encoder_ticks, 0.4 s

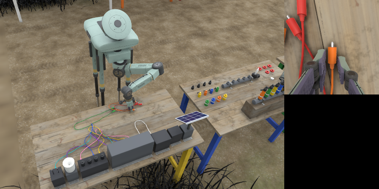R joints -55 108 86 132 -104 -93 -155, 561 -24 841, -2 21 -98, 98 -20 -7, 20. Torso joints 599. Base. Camera 1795 -621 2399, -62 35 -71, 42 90 7
1417,3271,3028,3553,864,985,289,20,599,0,0,2048

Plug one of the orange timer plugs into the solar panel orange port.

1416,3271,3028,3557,869,987,286,0,598,0,0,2048
